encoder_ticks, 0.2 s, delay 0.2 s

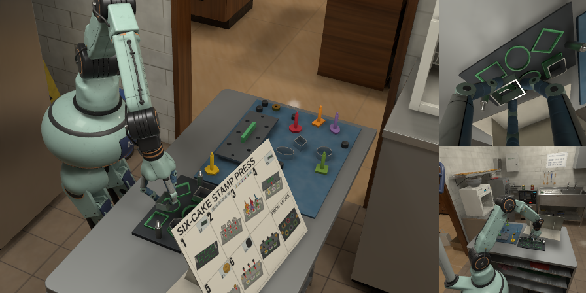R joints 50 29 100 22 43 -86, 373 -376 88, 20 5 -98, 91 35 20, 35, tips 0 -28 146, 20 11 145, -22 13 145. Torso joints 303. Base. Camera 869 -1511 1211, -23 76 -61, 95 30 2
2614,2383,3186,2301,2541,1067,35,0,-28,146,20,11,145,-22,13,145,303,0,0,2048

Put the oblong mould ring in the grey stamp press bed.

2652,2424,3171,2312,2524,1014,20,0,-20,143,18,10,145,-15,4,141,303,0,0,2048
